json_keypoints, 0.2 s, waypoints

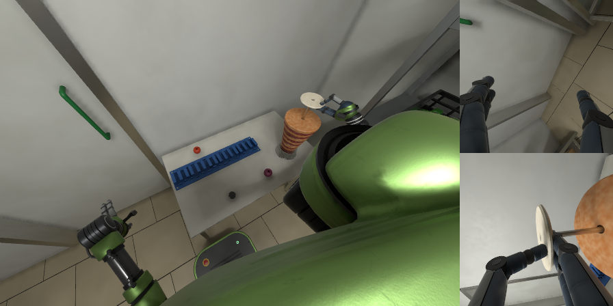R 427 -710 458, 98 18 -11, -10 -2 -99, 0, tips 0 8 129, 12 25 157, -12 25 158. L 478 334 183, 74 22 -64, -61 -17 -77, 126, tips 0 75 145, 12 -74 147, -12 -74 147. Base. Head -29 56. Camera 95 -36 922, 49 -27 -83, -48 -88 0
{"right": {"points": [310.1, -731.2, 470.6, 428.5, -709.7, 467.9, 426.5, -710.2, 448.0], "thumb": [0.0, 8.0, 129.0], "index": [11.5, 25.1, 157.5], "middle": [-11.5, 25.0, 157.5]}, "left": {"points": [388.7, 308.3, 258.8, 433.0, 321.6, 126.1, 522.3, 347.1, 239.0], "thumb": [0.0, 75.2, 145.4], "index": [11.5, -74.1, 146.5], "middle": [-11.5, -74.1, 146.5]}, "base": [0.0, 0.0, 0.000], "head": [-0.499, 0.971]}

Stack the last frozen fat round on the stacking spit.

{"right": {"points": [310.3, -730.4, 453.1, 428.6, -709.0, 447.2, 426.0, -709.6, 427.3], "thumb": [0.0, 21.5, 115.5], "index": [11.5, 13.7, 156.5], "middle": [-11.5, 13.2, 156.7]}, "base": [0.0, -0.1, 0.000]}
